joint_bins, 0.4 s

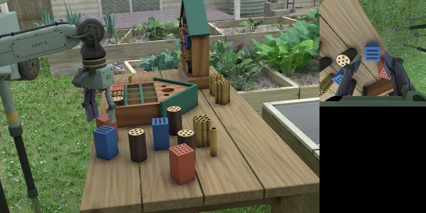R joints 104 103 -76 116 108 -97 -41, 526 -289 133, 0 0 -100, -82 57 0, 60. Torso joints 618. Base. Camera 638 -1190 505, 6 93 -37, 99 -9 -7

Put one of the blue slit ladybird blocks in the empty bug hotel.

128 128 128 129 128 128 128 128 128 128 128 128
